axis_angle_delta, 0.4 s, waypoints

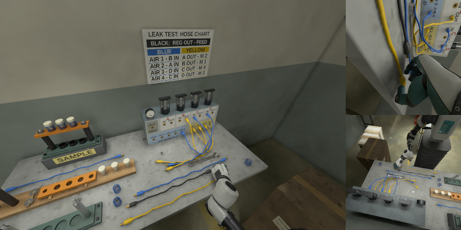R 326 -441 846, 2 -74 -67, 100 3 0, 18, tips 17 24 107, 17 70 108, 6 44 74, -10 41 66, -21 39 60. Base. Head -22 33. Camera 82 -38 1498, 77 -31 -56, -38 -93 0

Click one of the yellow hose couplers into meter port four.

position: 0.0 0.0 -0.4; rotation: 0.57 -0.66 0.49 0.1; gripper: 1.3; thumb: 0.1 0.5 0.0; index: 0.1 -0.5 0.0; middle: 0.0 0.0 0.0; ring: 0.0 0.0 -0.1; little: 0.0 0.0 0.0
base: 0.0 0.0 0.0
